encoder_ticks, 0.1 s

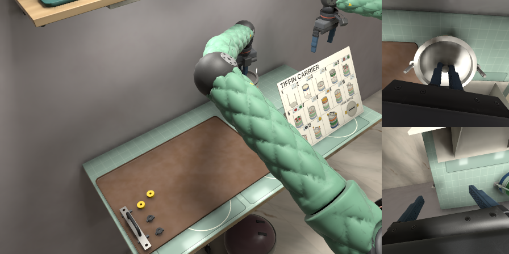R joints 112 69 -99 100 -81 100 -149, 732 -519 240, 0 0 -100, 1 100 0, 110. L joints 115 4 -119 72 -57 74 43, 866 -159 177, 0 0 -100, -25 -97 0, 17. Torso joints 540. Base. Camera 65 690 946, 61 -42 -67, -62 -78 -8
3318,2837,923,3188,1127,3182,358,110,3359,2088,699,2871,1400,2893,2540,17,540,0,0,2048

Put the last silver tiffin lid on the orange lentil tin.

3318,2837,923,3188,1127,3182,358,110,3355,2088,698,2872,1396,2888,2541,0,540,0,0,2048
